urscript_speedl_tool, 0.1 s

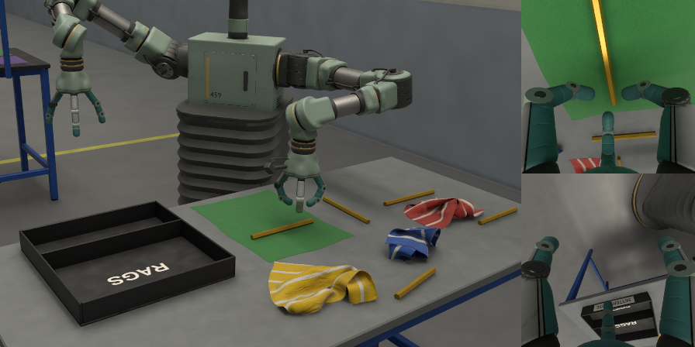R -490 465 1630, 0 100 0, 97 0 -24, 142, tips 0 -82 147, 71 41 147, -71 41 147. L 120 599 1411, 0 100 0, -83 0 56, 40, tips 0 28 132, 24 -14 132, -24 -14 133. Base. Camera 655, 1 34 94, 100 -4 0

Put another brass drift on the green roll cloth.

speedl(in_tool([0.000, 0.000, 0.000, 0.00, 0.00, 0.00]), a=5) # right
rq_move(0) # right
set_thumb([0.000, 0.000, 0.000]) # right
set_index([0.000, 0.000, 0.000]) # right
set_middle([0.000, 0.000, 0.000]) # right
speedl(in_tool([-0.091, -0.038, -0.003, 0.00, 0.00, -0.62]), a=5) # left
rq_move(183) # left
set_thumb([0.000, 0.000, 0.000]) # left
set_index([0.000, 0.000, 0.000]) # left
set_middle([0.000, 0.000, 0.000]) # left
set_base([0.000, 0.000, 0.00])
